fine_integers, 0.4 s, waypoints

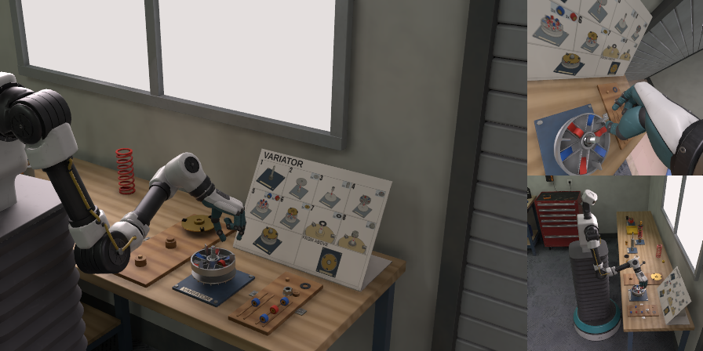R 399 -411 144, -7 -10 -99, 53 -85 5, 14, tips 15 27 124, 15 68 126, 6 43 72, -10 41 64, -22 39 59. Base. Camera -1043 -1230 1028, 82 41 -40, 45 -89 0
39907,-41099,14371,29446,8386,-1395,1359,1508,2693,12416,1496,6758,12555,613,4347,7216,-987,4132,6442,-2161,3907,5906,0,0,0

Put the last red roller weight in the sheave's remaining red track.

37448,-48666,11673,25641,13444,-3846,1318,1514,2646,12398,1466,6723,12554,613,4393,7356,-984,4014,6598,-2097,3893,5851,1,-12,1
